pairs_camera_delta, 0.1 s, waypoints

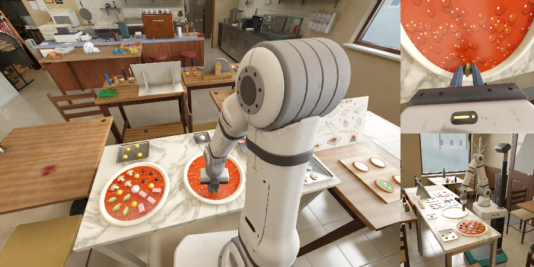R 57 246 676, 2 77 63, 100 -2 -1, 21. Base. Camera 1535, 0 -74 -67

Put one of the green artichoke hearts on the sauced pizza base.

position x=+0 y=+12 z=+10 rotation rx=-0.6 ry=+0.2 rz=-0.2 grip=+7 | base forward=+0 left=+0 turn_left=-0.1
